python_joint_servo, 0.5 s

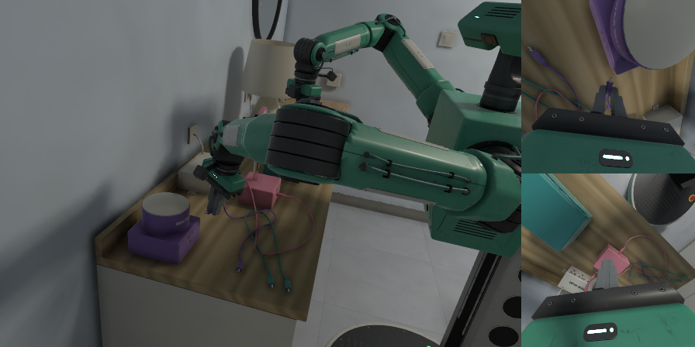R joints 132 41 -121 112 -62 78 10, 514 -191 252, 0 0 -100, -76 65 0, 0. L joints 107 34 -118 98 94 -61 124, 641 153 89, 18 -8 -98, 86 -46 20, 11. Torso joints 524. Base. Camera 349 959 588, 20 -89 -41, -96 -27 12
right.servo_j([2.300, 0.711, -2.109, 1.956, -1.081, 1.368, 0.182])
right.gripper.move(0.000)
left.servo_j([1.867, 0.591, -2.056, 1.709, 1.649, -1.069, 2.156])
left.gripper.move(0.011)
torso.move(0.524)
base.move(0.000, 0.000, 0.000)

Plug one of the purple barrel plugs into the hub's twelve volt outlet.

right.servo_j([2.344, 0.689, -2.166, 1.954, -1.050, 1.333, 0.523])
left.servo_j([1.810, 0.500, -1.925, 1.539, 1.707, -0.975, 1.750])
left.gripper.move(0.000)
